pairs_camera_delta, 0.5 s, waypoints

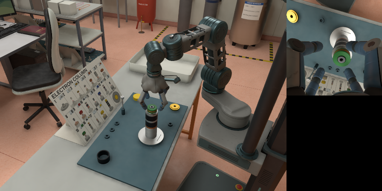R 48 27 1075, 3 73 69, -80 43 -42, 77, tips 0 -47 157, 48 0 157, 0 49 158, -47 0 157. Camera 890, 0 -80 -59

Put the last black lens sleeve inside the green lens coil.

position x=-46 y=-8 z=-44 rotation rx=-5.4 ry=-0.8 rz=+1.1 grip=-12 thumb thumb_x=+0 thumb_y=+4 thumb_z=+0 index index_x=-5 index_y=+0 index_z=+0 middle middle_x=+0 middle_y=-6 middle_z=+0 ring ring_x=+5 ring_y=+0 ring_z=+0
